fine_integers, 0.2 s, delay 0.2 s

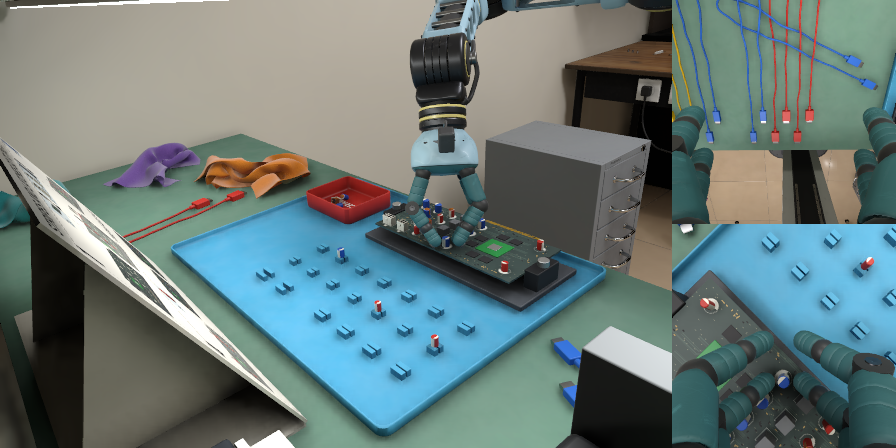R 443 -287 59, 29 31 -91, 73 -68 0, 14, tips 19 -15 131, 19 15 131, -19 15 131, -19 -15 131. L 489 103 266, 0 0 -100, 0 -100 0, 112, tips 19 66 131, 19 -66 131, -19 -66 131, -19 66 131. Base. Camera 890 139 381, -50 -75 -43, -81 58 -9
44322,-28663,5929,-26662,-11645,-5875,1380,1858,-1510,13095,1857,1490,13087,-1857,1530,13072,-1857,-1548,13074,48887,10258,26649,-31399,1,32,11170,1857,6610,13104,1857,-6611,13102,-1857,-6610,13103,-1857,6614,13101,0,0,0

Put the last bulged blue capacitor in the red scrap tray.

44022,-29201,8139,-26659,-11646,-5888,1346,1858,-1517,13092,1857,1503,13082,-1857,1518,13167,-1857,-1472,13097,48873,10255,26659,-31408,0,32,11170,1857,6611,13104,1857,-6611,13103,-1857,-6610,13103,-1857,6615,13101,-15,12,2
